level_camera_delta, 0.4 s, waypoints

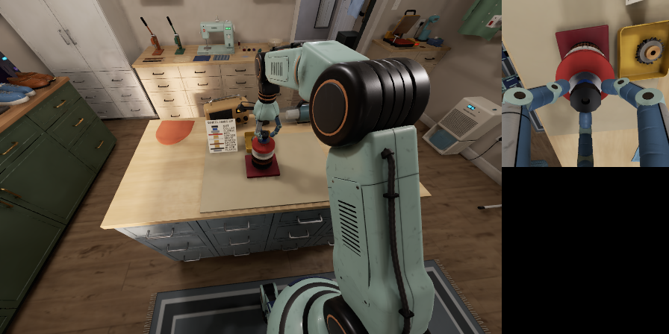R 54 446 534, 0 100 0, 53 0 85, 45, tips 0 -31 146, 27 16 146, -26 15 146. Base. Head -6 51. Camera 667, 0 78 63, 100 0 0

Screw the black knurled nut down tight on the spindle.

R500500500499401500499t500500500i500500500m500500500 B500500500
